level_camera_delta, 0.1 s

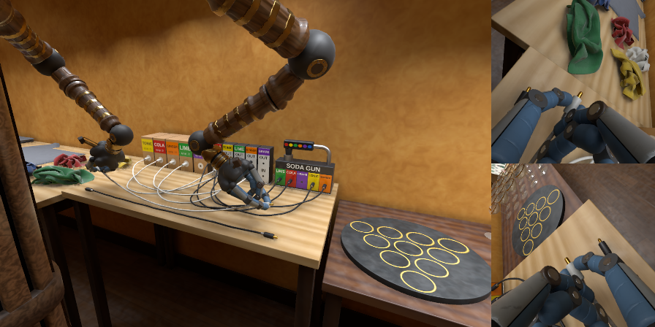R 64 342 710, 74 62 -27, -58 78 21, 0, tips 0 25 142, 14 1 178, 0 -24 98, -15 1 178. L -657 342 1057, -66 61 44, -51 -79 35, 0, tips 0 -22 144, 15 0 178, 0 24 104, -15 0 178. Base. Camera 429, 0 29 96, 100 -1 0

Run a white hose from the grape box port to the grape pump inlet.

R507449526501490507500t500507489i481500489m500499511r519500489 L513450518495509495500t500491488i482501489m500501508r518500489 B500500500
